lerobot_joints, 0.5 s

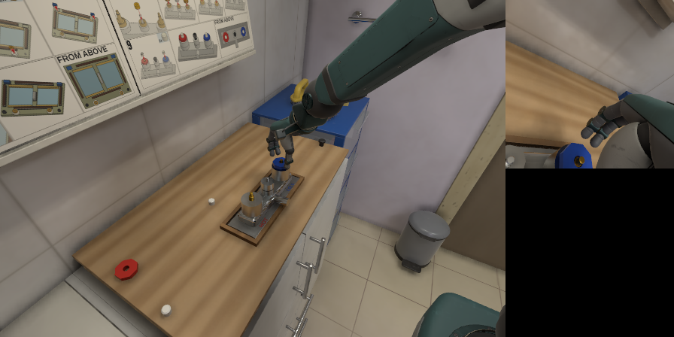R joints 35 17 117 8 0, 508 -291 156, 2 -1 -100, 82 -57 2, 48, tips 15 15 124, 24 78 125, 6 78 125. Torso joints 582. Base. Camera 268 228 553, 43 -67 -61, -85 -52 -2
{"j1.pos": 34.5, "j2.pos": 16.7, "j3.pos": 116.9, "j4.pos": 8.2, "j5.pos": 0.1, "grip.pos": 50, "thumb_x.pos": 14.8, "thumb_y.pos": 15.0, "thumb_z.pos": 124.5, "index_x.pos": 24.0, "index_y.pos": 77.8, "index_z.pos": 125.3, "middle_x.pos": 6.0, "middle_y.pos": 77.9, "middle_z.pos": 125.5, "t1.pos": 581.5, "forward.pos": 0.0, "left.pos": 0.0, "turn_left.pos": 0.0}

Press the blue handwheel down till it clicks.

{"j1.pos": 34.5, "j2.pos": 15.9, "j3.pos": 117.3, "j4.pos": 8.6, "j5.pos": 0.1, "grip.pos": 25, "thumb_x.pos": 14.8, "thumb_y.pos": 27.1, "thumb_z.pos": 124.5, "index_x.pos": 24.0, "index_y.pos": 65.8, "index_z.pos": 125.3, "middle_x.pos": 6.0, "middle_y.pos": 65.9, "middle_z.pos": 125.5, "t1.pos": 581.5, "forward.pos": -0.1, "left.pos": 0.0, "turn_left.pos": 0.0}
